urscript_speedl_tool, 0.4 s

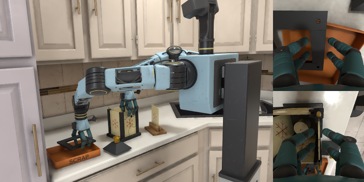R -55 332 1200, 0 100 0, 69 0 -73, 16, tips 19 -16 131, 19 16 131, -19 16 131, -19 -16 131. L -290 439 1037, -2 100 3, 72 4 -70, 40, tips 18 28 131, 19 -28 131, -19 -28 131, -19 28 131. Base. Camera 483, -1 17 99, 100 4 0

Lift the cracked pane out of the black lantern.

speedl(in_tool([0.000, 0.000, 0.000, 0.00, 0.00, 0.00]), a=5) # right
rq_move(255) # right
set_thumb([0.000, 0.017, 0.000]) # right
set_index([0.000, -0.015, 0.000]) # right
set_middle([0.000, -0.015, 0.000]) # right
set_ring([0.000, 0.015, 0.000]) # right
speedl(in_tool([0.000, 0.000, 0.000, 0.00, 0.00, 0.00]), a=5) # left
rq_move(163) # left
set_thumb([0.000, 0.000, 0.000]) # left
set_index([0.000, 0.000, 0.000]) # left
set_middle([0.000, 0.000, 0.000]) # left
set_ring([0.000, 0.000, 0.000]) # left
set_base([0.000, 0.000, 0.000])
